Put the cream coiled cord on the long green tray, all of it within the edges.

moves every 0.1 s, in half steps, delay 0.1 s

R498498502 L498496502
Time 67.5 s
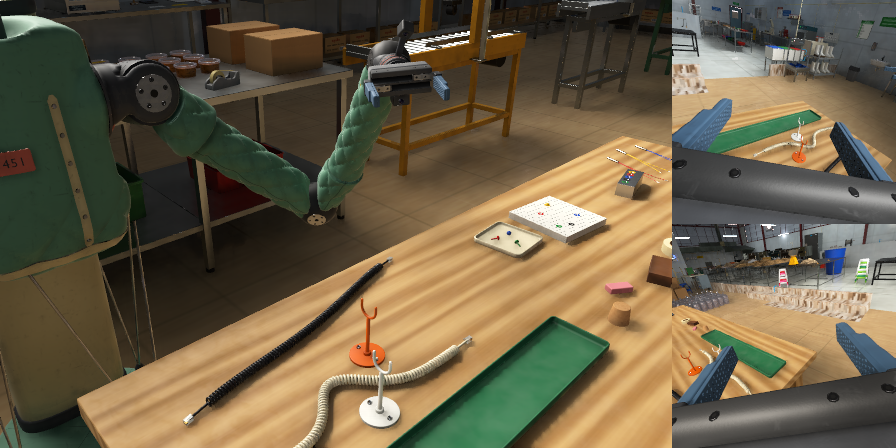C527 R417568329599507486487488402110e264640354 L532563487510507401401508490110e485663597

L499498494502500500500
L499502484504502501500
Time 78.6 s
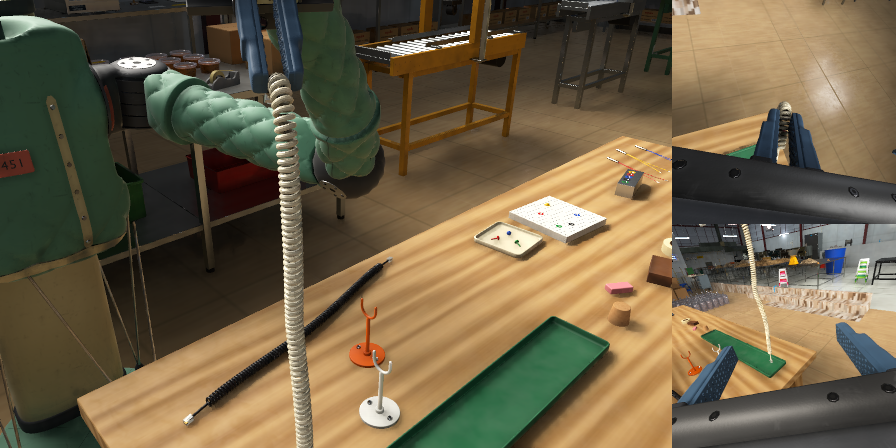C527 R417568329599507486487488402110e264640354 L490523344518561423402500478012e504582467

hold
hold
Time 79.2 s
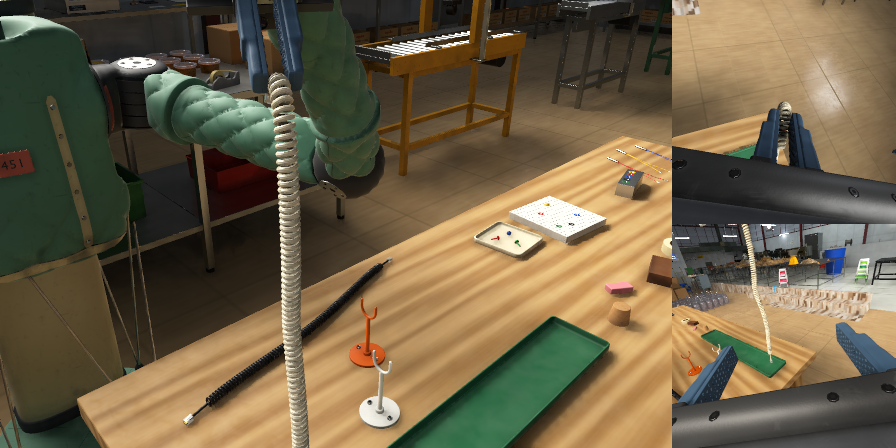C527 R417568329599507486487488402110e264640354 L490523344518561423402500478012e504582467

hold
hold
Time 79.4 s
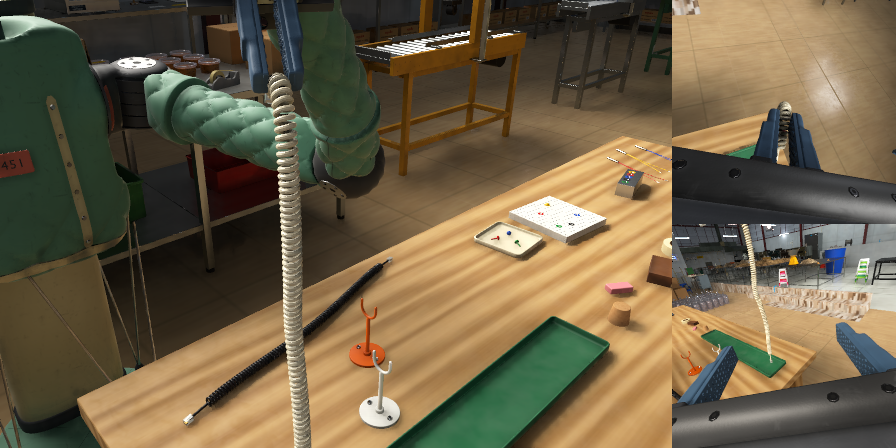C527 R417568329599507486487488402110e264640354 L490523344518561423402500478012e504582467

hold
hold
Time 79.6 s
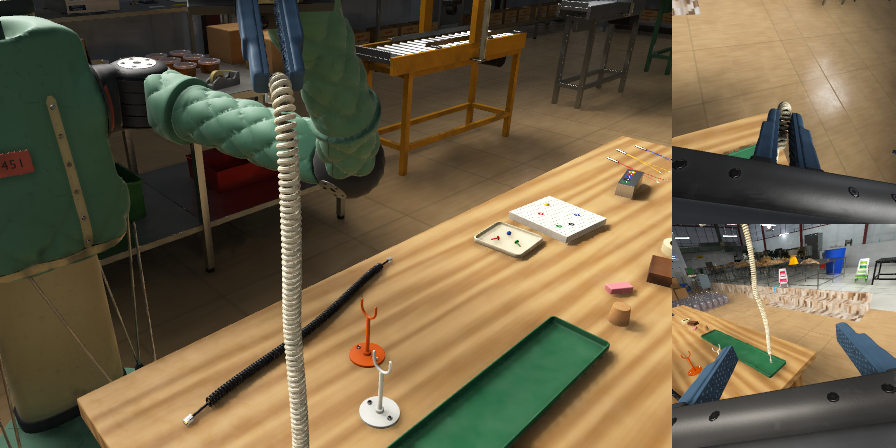C527 R417568329599507486487488402110e264640354 L490522344518561423402500478012e504582467

L501498506
L504502511
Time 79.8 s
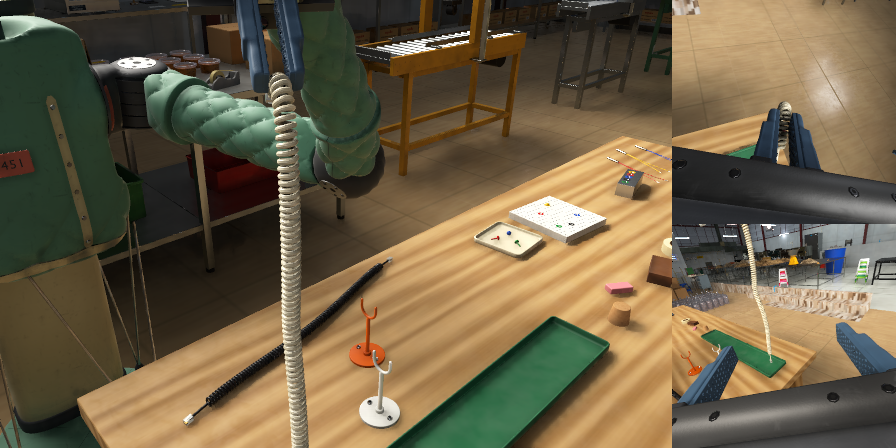C527 R417568329599507486487488402110e264640354 L490523344518561423402500478012e504582467

L511508518e500522502
L519516528
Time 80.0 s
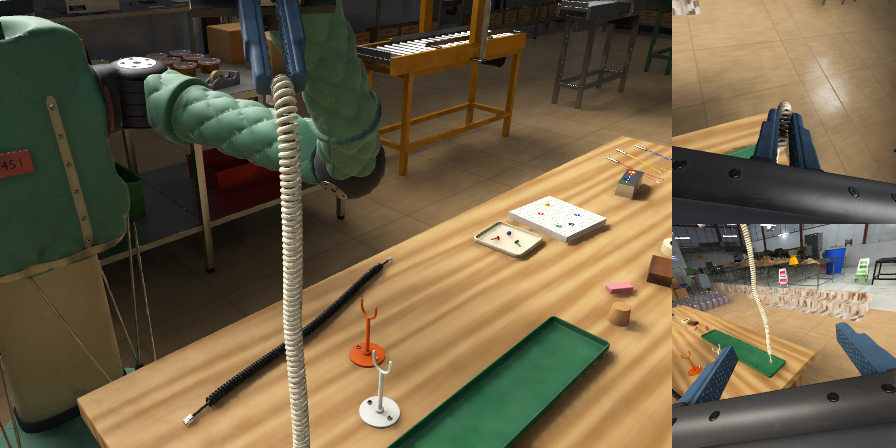C527 R417568329599507486487488402110e264640354 L491523345518561423402500478012e504582467

L527524538
L539536549
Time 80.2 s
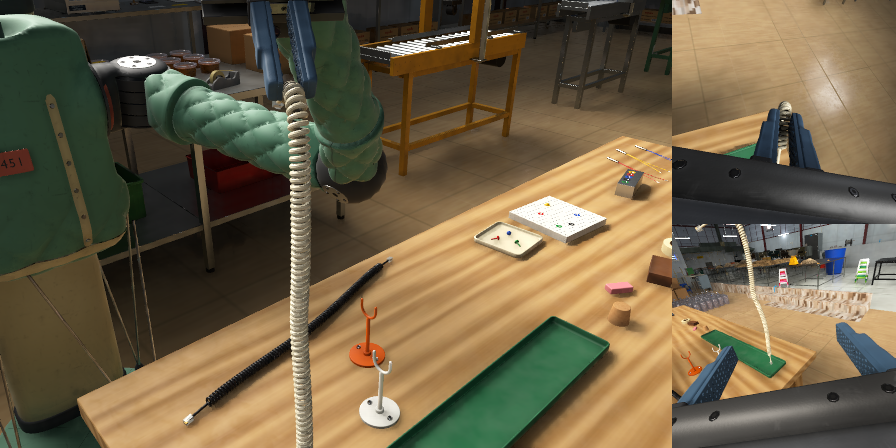C527 R417568329599507486487488402110e264639354 L493525348518561423402500478012e505585469

L548546557
L555556560
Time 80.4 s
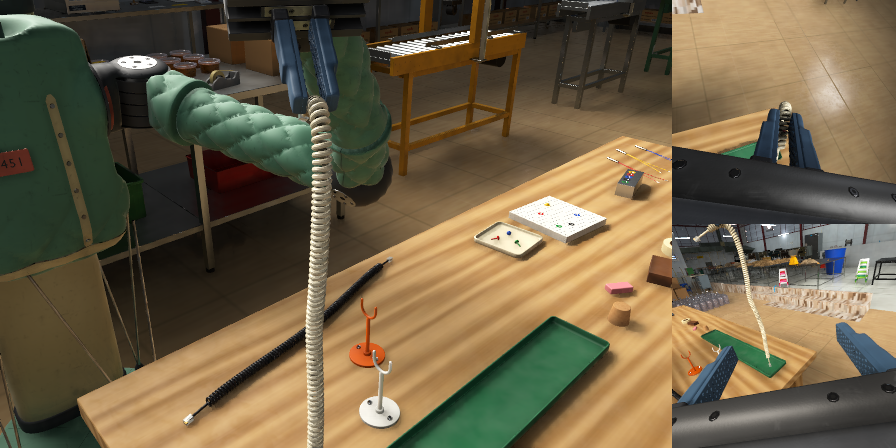C527 R417568329599507486487488402110e264639354 L498531354518561423402500478012e509591477

L561566561
L560572557e520570563
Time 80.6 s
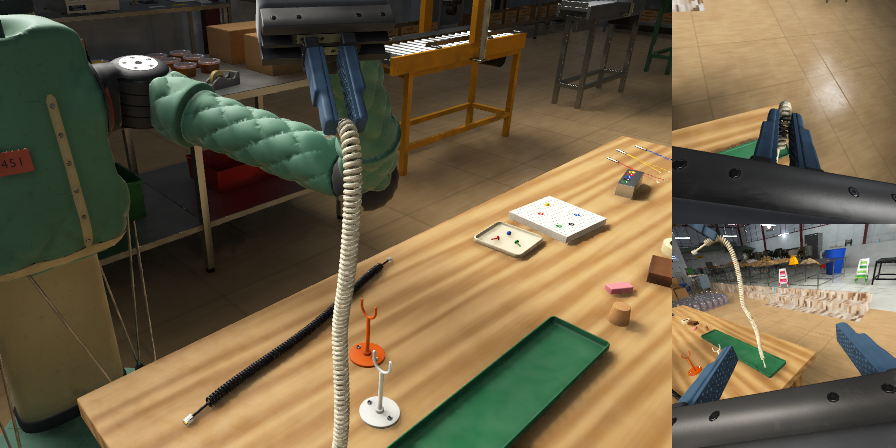C527 R417568329599507486487488402110e264639354 L503536359518561423402500478012e511594481

L556578554502502500500e516570562
L555584552502506498500e515570568
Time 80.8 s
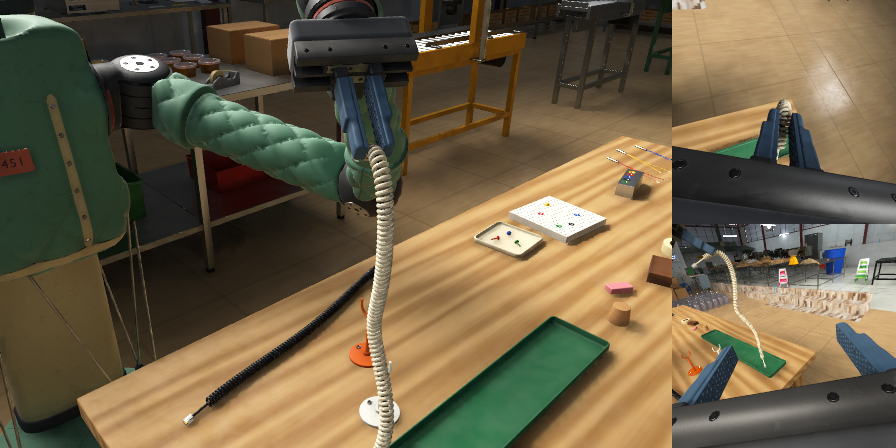C527 R417568329599507486487488402110e264639354 L509544364518561423402500478012e514601488

L553584552501510494500e513566574
L551588549502514492500e509566575
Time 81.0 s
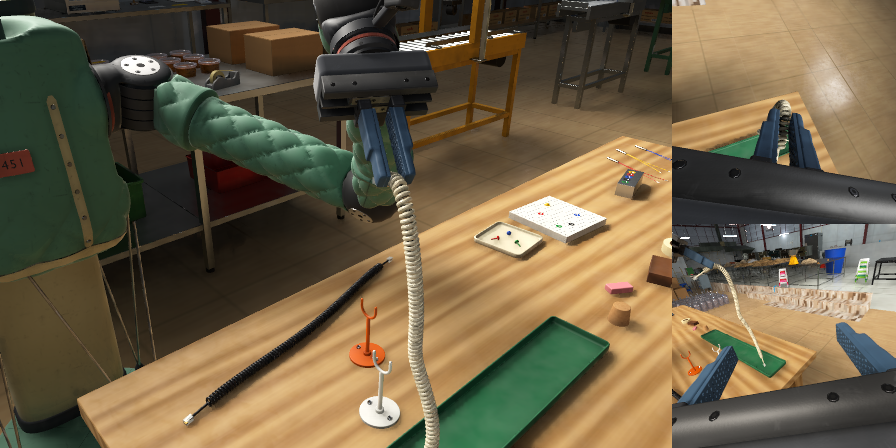C527 R417568329599507486487488402110e264640354 L515553369516562423402502481012e516608495

L550586547504516493500e506558573
L552588547504520491500e505554575
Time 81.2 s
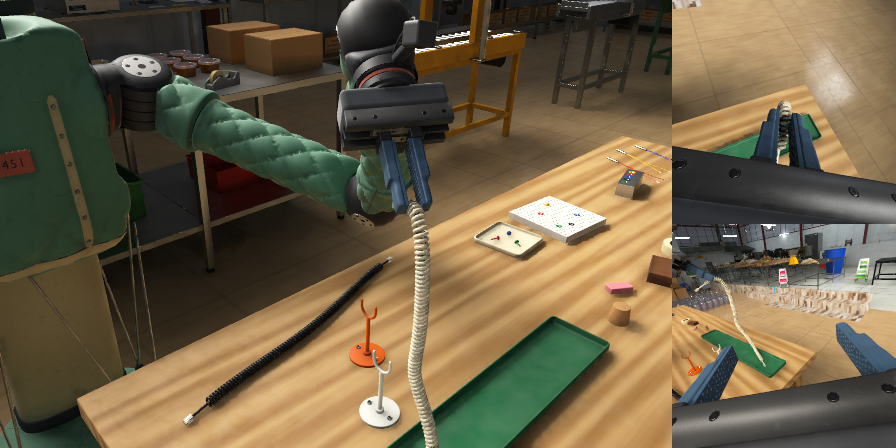C527 R417568329599507486487488402110e264639354 L521564375513562423401505487012e517617508

L554586548504522489500e503548574
L556582548504524489500e502542570
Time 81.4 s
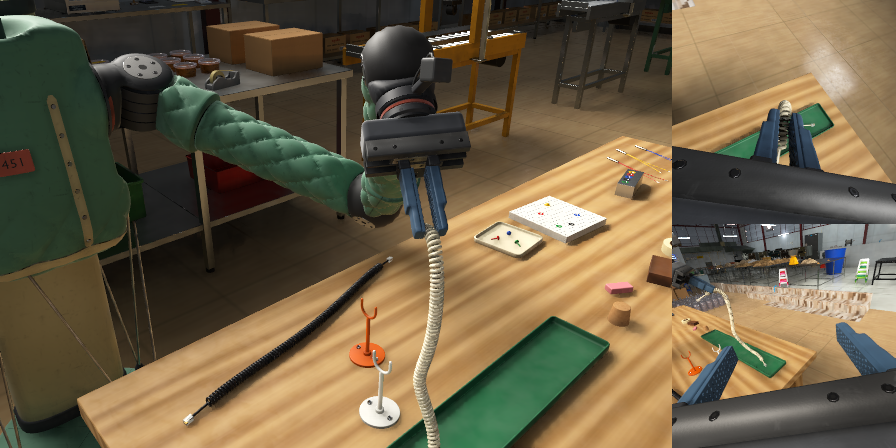C527 R417568329599507486487488402110e264640354 L527574380510563423401510495012e518622516

L556578548504526489500
L559582551505528487500
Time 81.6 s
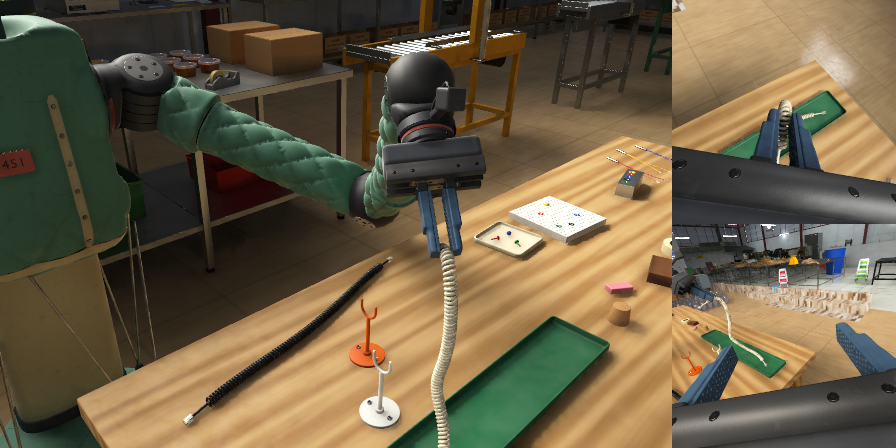C527 R417568329599507486487488402110e264639354 L531580383507564423401513502012e518624520

L561580549505528487500
L562578547505526487500
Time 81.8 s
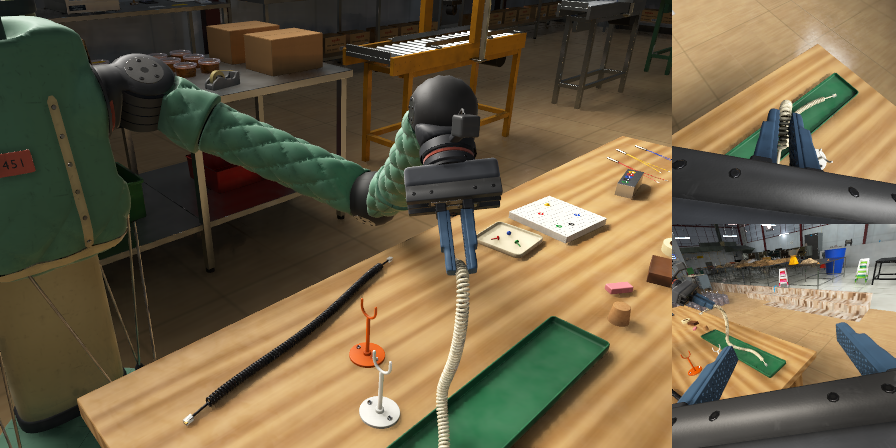C527 R417568329599507486487488402110e264640354 L537589388502565424402517512012e519627528

L560580547505526487500
L558582546504524489500
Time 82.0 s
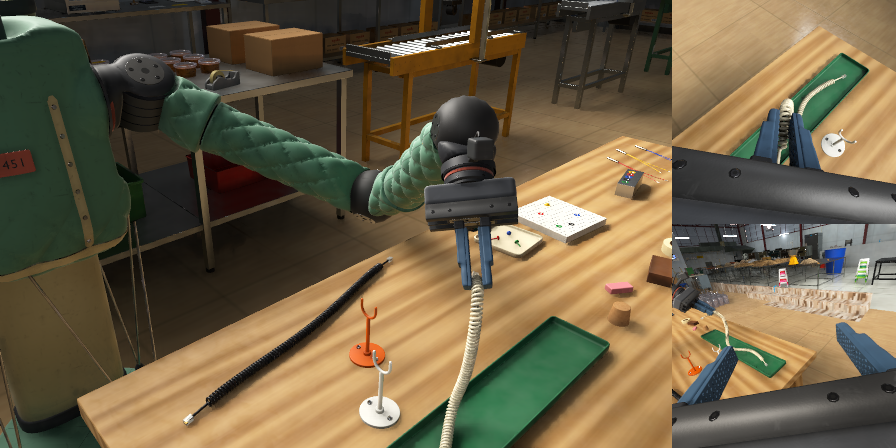C527 R417568329599507486487488402110e264640354 L544597392498566425405522522012e519629535

L560582547504522489500e491524535
L562580545502520488500
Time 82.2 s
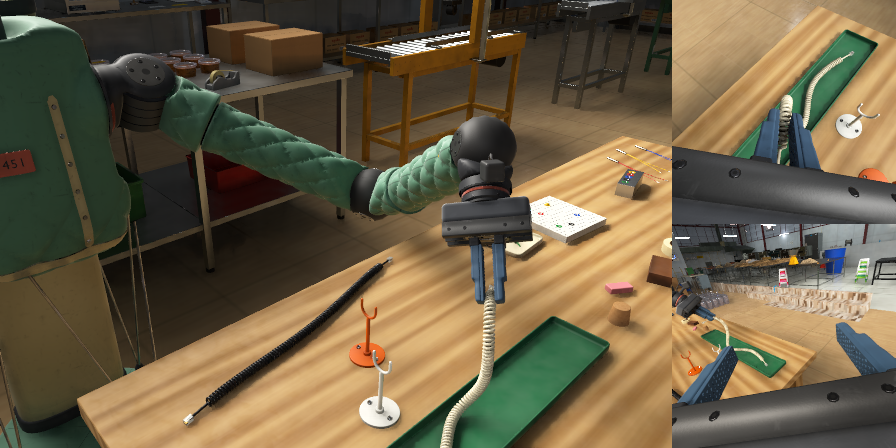C527 R417568329599507486487488402110e264640354 L551608398493568427409526532012e518632543

L564578546502518490500
L572572545504516493500
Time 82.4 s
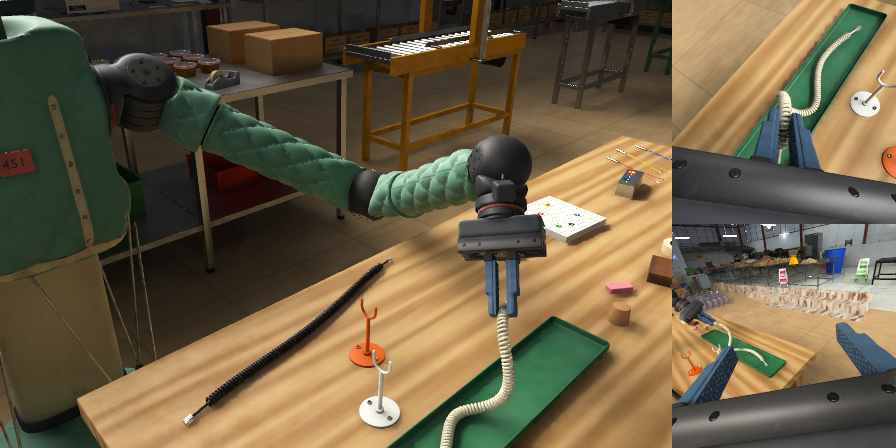C527 R417568329599507486487488402110e264640354 L556614401492568427411529537012e518633545

L575564542503512495500
L578556540
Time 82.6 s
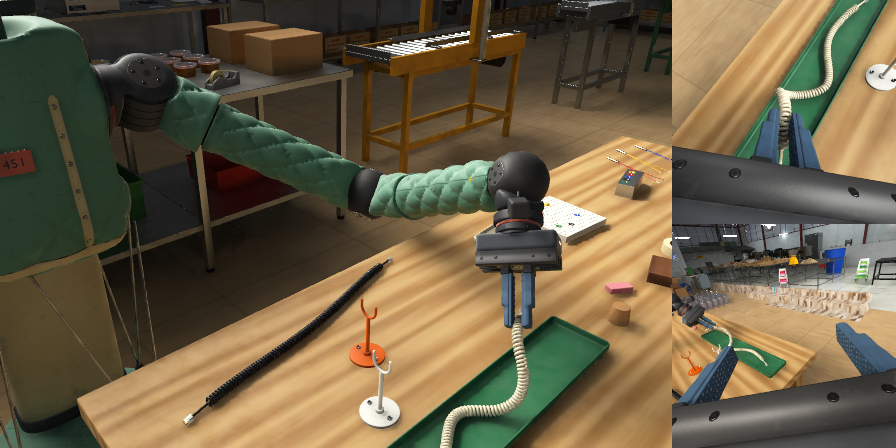C527 R417568329599507486487488402110e264640354 L564622406489569428414530542012e517634548

L574552538500502498500
L561546533
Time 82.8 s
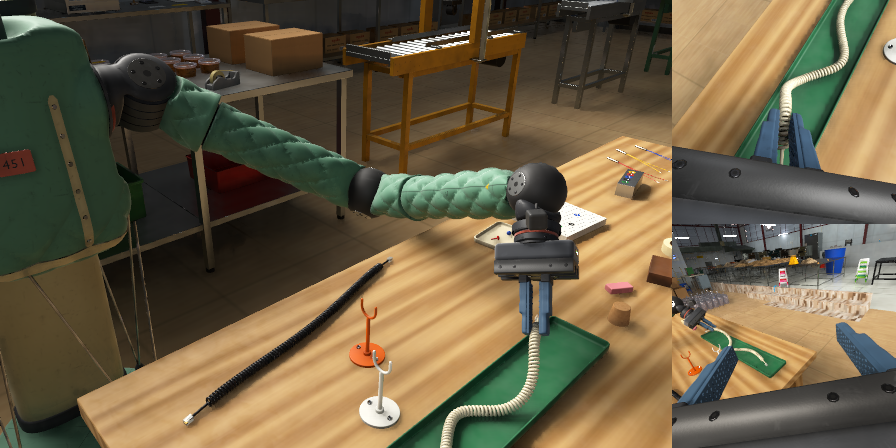C527 R417568329599507486487488402110e264640354 L572628410488569429415530543012e517634550

L546544526e494512491
L531540521e492516490
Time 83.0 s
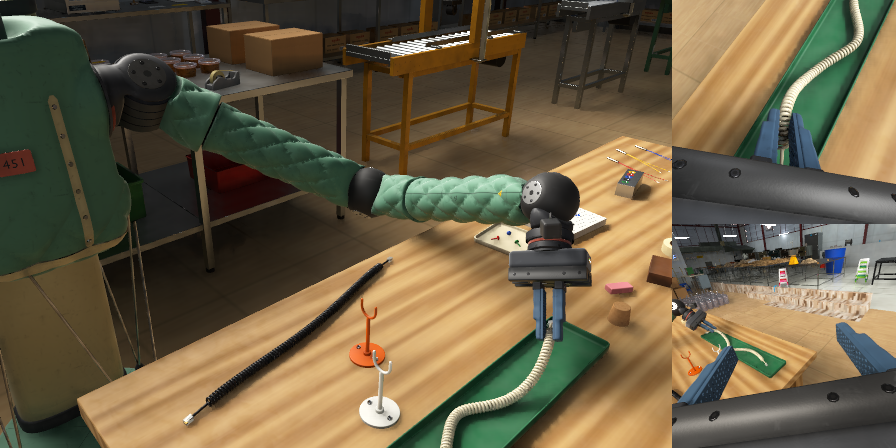C527 R417568329599507486487488402110e264640354 L579634413488569429415531544012e517635551

L519534516
L512526511
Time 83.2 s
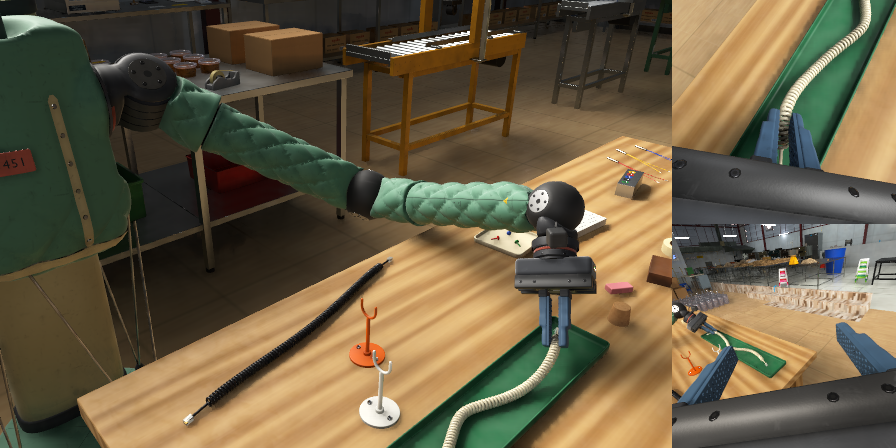C527 R417568329599507486487488402110e264639354 L582638415488569429415531544012e516636552

L507518507
L501506504
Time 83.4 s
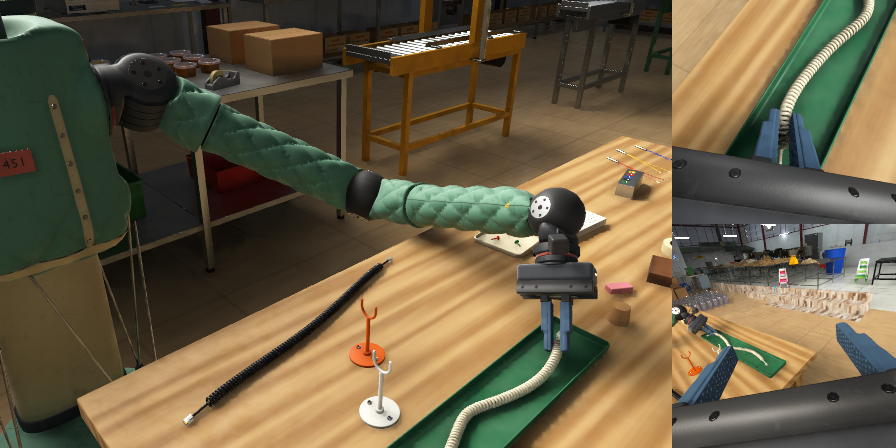C527 R417568329599507486487488402110e264639354 L583641416489569429415531544012e516637552

hold
L498496502
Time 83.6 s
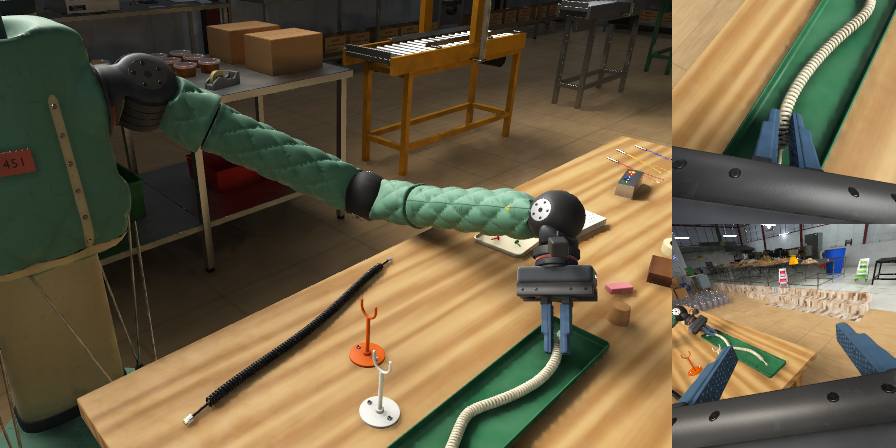C527 R417568329599507486487488402110e264639354 L583641416489569429415531544012e516637552

hold
hold
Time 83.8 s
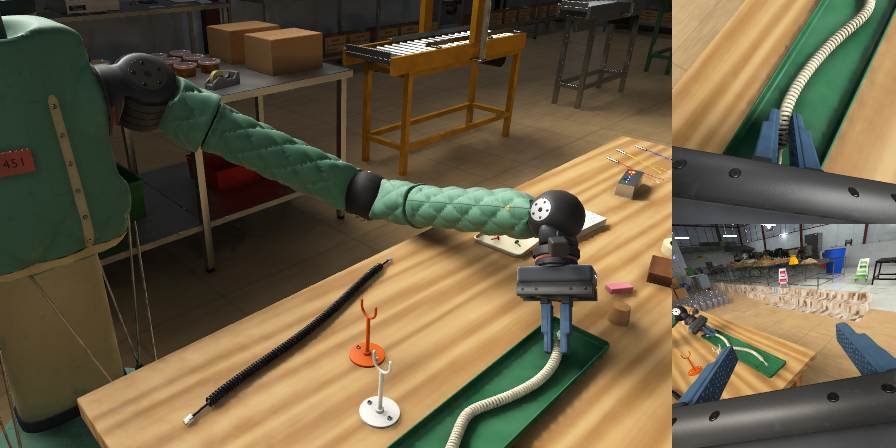C527 R417568329599507486487488402110e264639354 L583641416489569429415531544012e516637552

hold
L498496500
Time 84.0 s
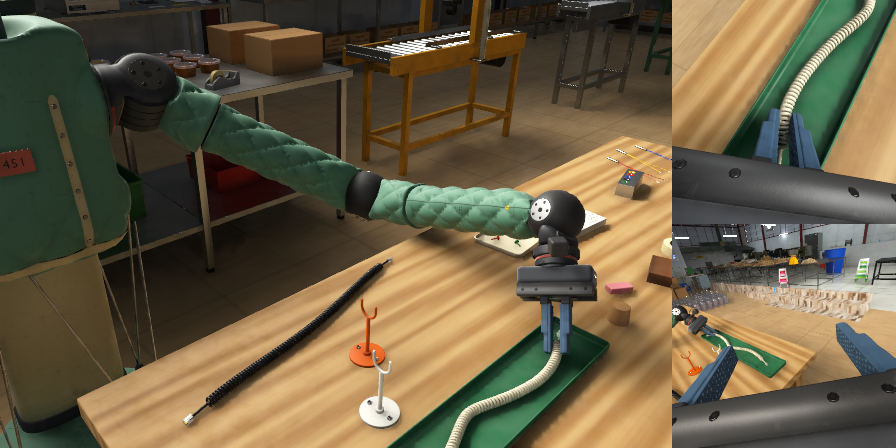C527 R417568329599507486487488402110e264639354 L583641416489569429415531544012e516637552

L496496497
hold
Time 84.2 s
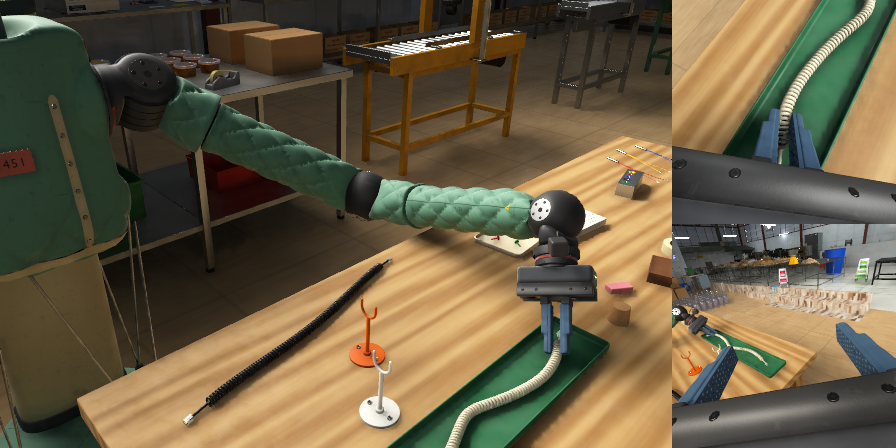C527 R417568329599507486487488402110e264639354 L583641416489569429415531544012e516637552

hold
hold
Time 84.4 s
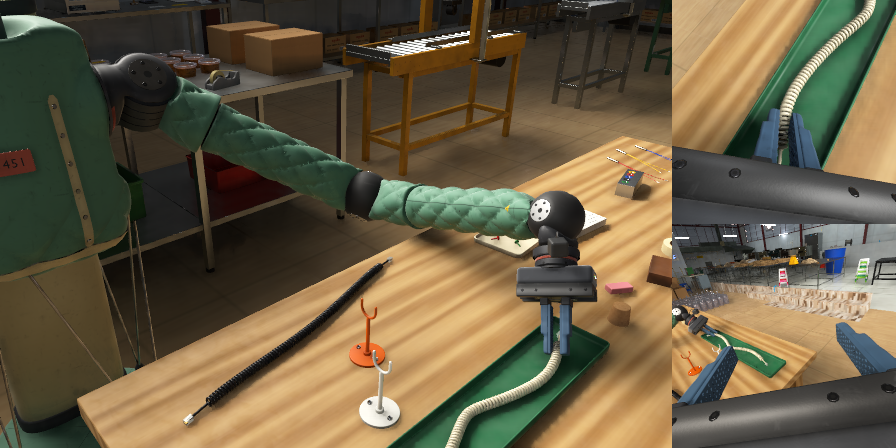C527 R417568329599507486487488402110e264639354 L583641415489569429415531544012e516637552

hold
hold
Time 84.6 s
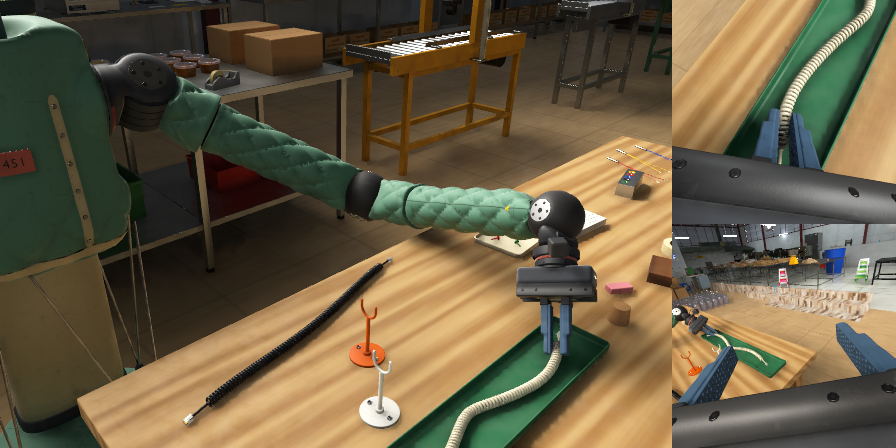C527 R417568329599507486487488402110e264639354 L583641415489569429415531544012e516637552

hold
hold
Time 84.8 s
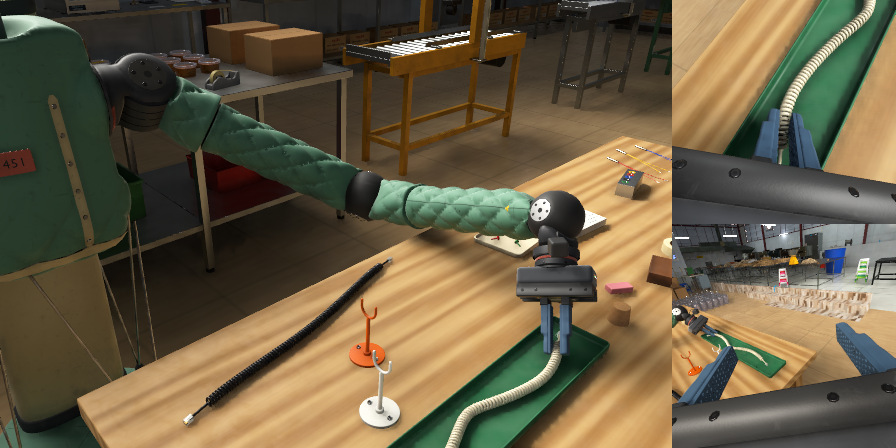C527 R417568329599507486487488402110e264639354 L583641415489569429415531544012e516637552

L498496502500500500518
hold
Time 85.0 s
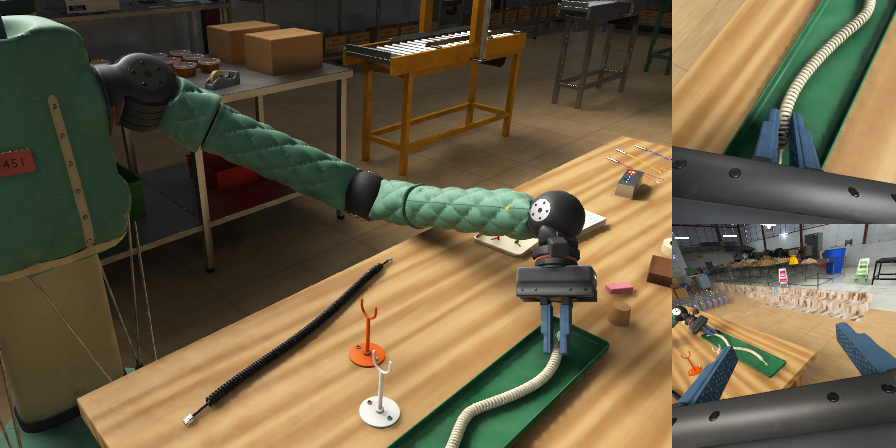C527 R417568329599507486487488402110e264639354 L583641415489569429415531544012e516637552

hold
hold
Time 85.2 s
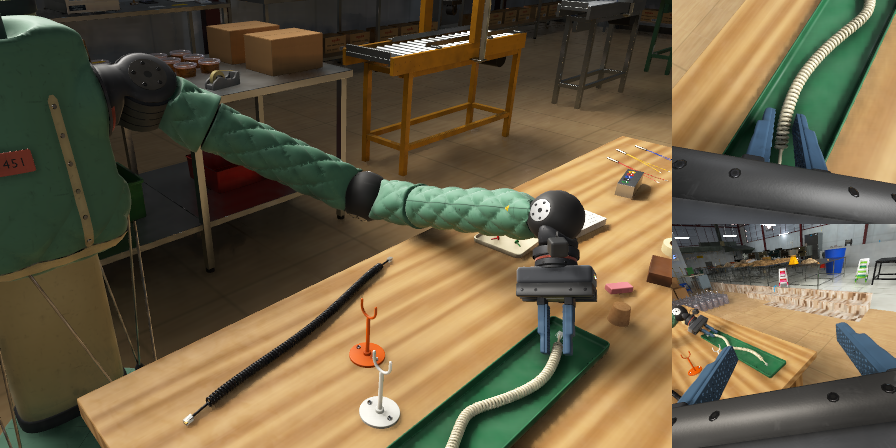C527 R417568329599507486487488402110e264639354 L582641416489570429415531544029e516637552

hold
hold
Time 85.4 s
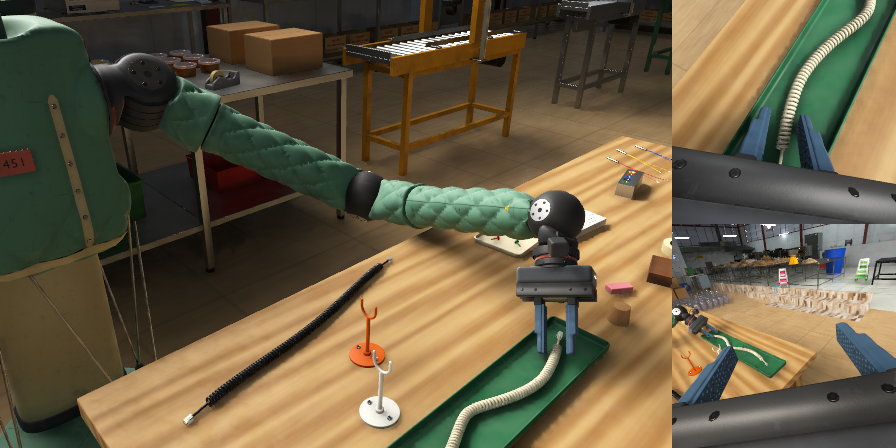C527 R417568329599507486487488402110e264639354 L582641416489570429415531544030e516637552

L499490504
L500478508
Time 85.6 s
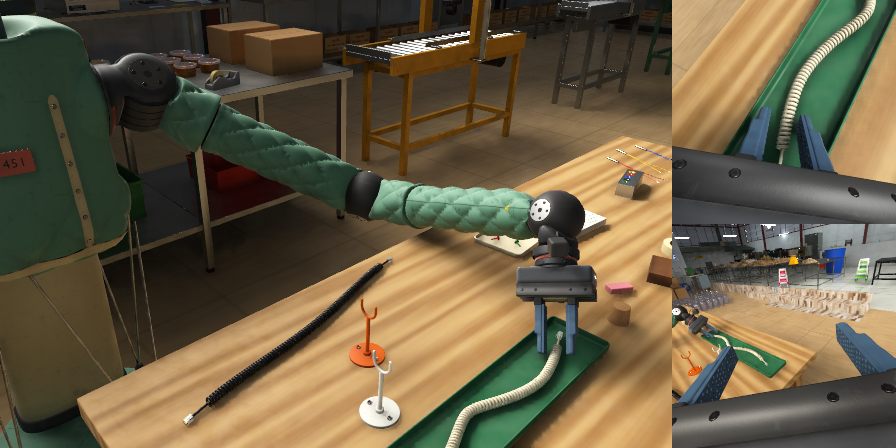C527 R417568329599507486487488402110e264639354 L582641416489570429415531544030e516637552

L501454516500500500506
L501430525
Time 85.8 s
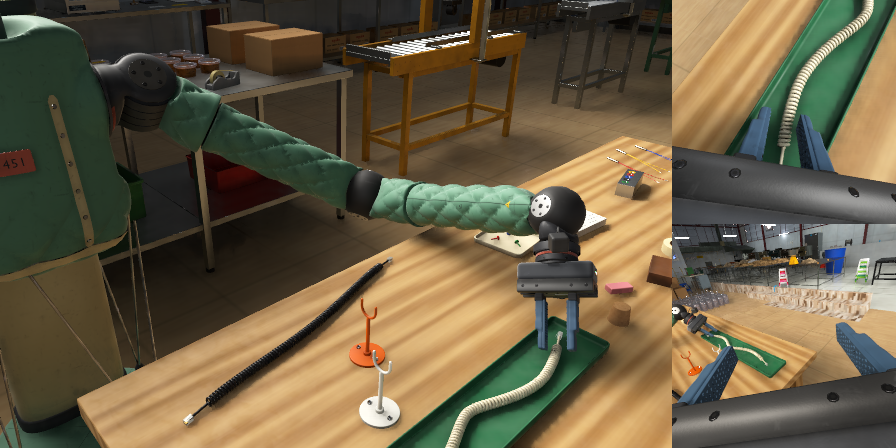C527 R418568329599507486487488402110e264639354 L583637417488570429415530544030e516635553

L504408531500500498530
L505396538
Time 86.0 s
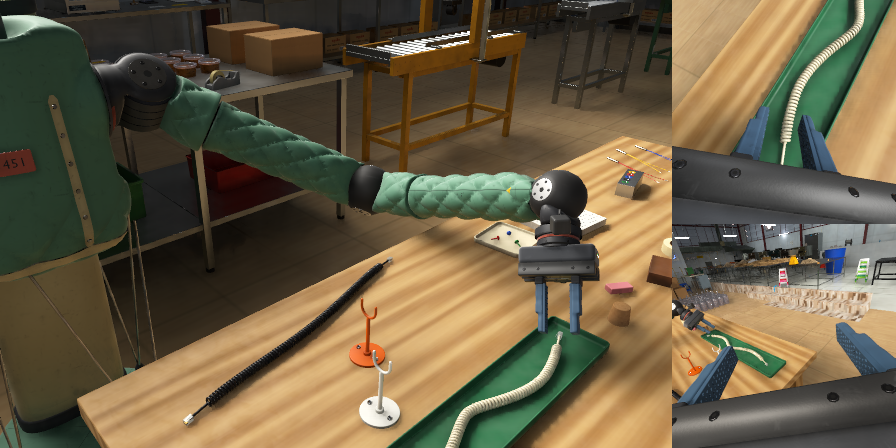C527 R417568329599507486487488402110e264639354 L583629420489570429415531544055e518631555

L503394537500500500529e517464497
L503400537
